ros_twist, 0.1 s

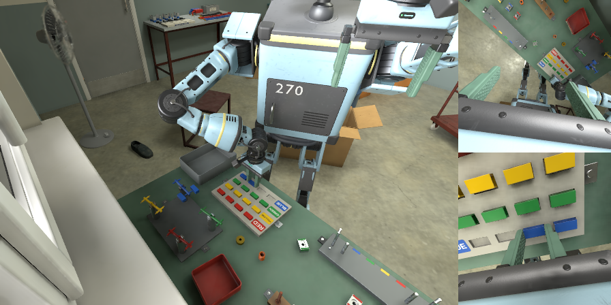R 236 -126 789, 0 -1 -100, -52 -85 1, 33. L 474 98 1338, -1 0 -100, 0 -100 0, 110. Base. Camera 921 -23 1509, -74 -22 -64, -29 96 1

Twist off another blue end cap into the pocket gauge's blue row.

right_twist: {linear: {x: 0.000, y: 0.000, z: 0.000}, angular: {x: 0.00, y: 0.00, z: 0.00}}
right_gripper: {position: 0.043}
left_twist: {linear: {x: 0.000, y: 0.000, z: 0.000}, angular: {x: 0.00, y: 0.00, z: 0.00}}
left_gripper: {position: 0.110}
cmd_vel: {linear: {x: 0.000, y: 0.000}, angular: {z: 0.00}}
